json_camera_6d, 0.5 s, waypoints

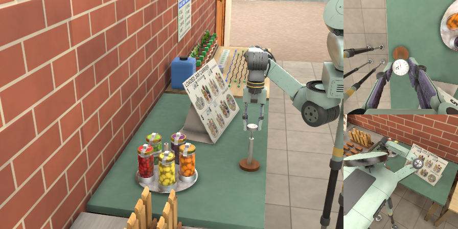R 306 39 1560, 0 94 34, -97 -8 21, 38. Base. Camera 848, -1 -92 -40
{"arm": {"position": [0.306, 0.039, 1.560], "rotation": [-0.225, 0.330, -0.917, -0.974, -0.079, 0.210], "gripper": 0.038}, "base": [0.000, 0.000, 0.000]}

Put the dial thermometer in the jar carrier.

{"arm": {"position": [0.275, -0.052, 1.520], "rotation": [-0.225, 0.332, -0.916, -0.974, -0.078, 0.211], "gripper": 0.029}, "base": [0.000, 0.000, 0.000]}
